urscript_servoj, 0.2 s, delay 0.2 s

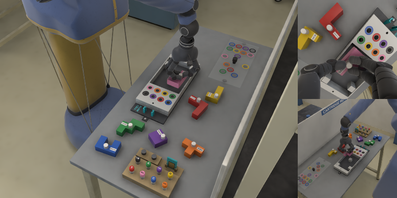R joints 121 16 -127 116 -54 17 -42, 652 -20 946, -2 -2 -100, -68 -73 3, 4, tips 0 -14 157, 15 12 159, -15 12 159. Torso joints 673. Base. Camera 1200 -902 1916, -43 52 -74, 76 65 1
servoj([2.1064, 0.2793, -2.2179, 2.0182, -0.9470, 0.2911, -0.7416])
rq_move(249)
set_thumb([0.000, -0.014, 0.157])
set_index([0.015, 0.012, 0.159])
set_middle([-0.015, 0.012, 0.159])
set_torso([0.673])
set_base([0.000, 0.000, 0.0000])

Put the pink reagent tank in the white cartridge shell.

servoj([2.0931, 0.2785, -2.2289, 2.0165, -0.9455, 0.2704, -0.7923])
rq_move(255)
set_thumb([0.000, -0.007, 0.154])
set_index([0.015, 0.007, 0.157])
set_middle([-0.015, 0.006, 0.156])
set_base([0.000, 0.000, -0.0001])
